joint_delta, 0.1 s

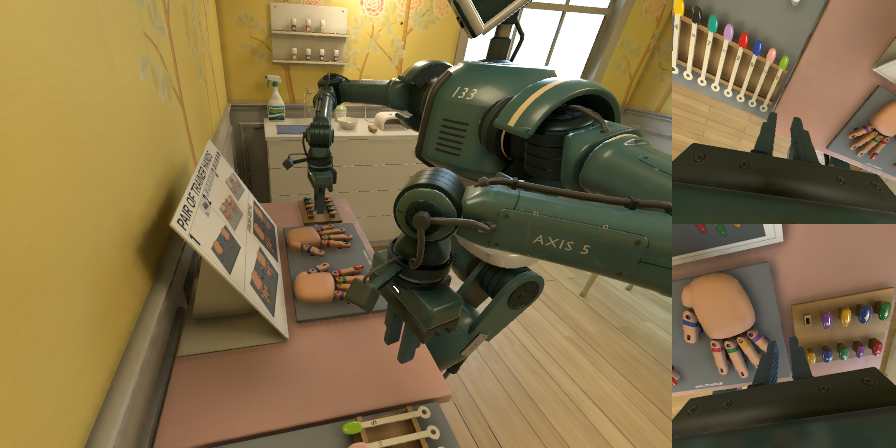R joints 86 52 -105 126 78 -77 73, 345 -183 68, -1 0 -100, 5 -100 0, 17. L joints 69 87 -72 125 88 -88 51, 335 365 144, 0 -1 -100, 22 -97 1, 21. Torso joints 391. Base. Camera 495 621 488, -21 -84 -50, -97 22 4

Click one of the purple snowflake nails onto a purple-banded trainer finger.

R500590499485500508421500 L500500500500500499500500
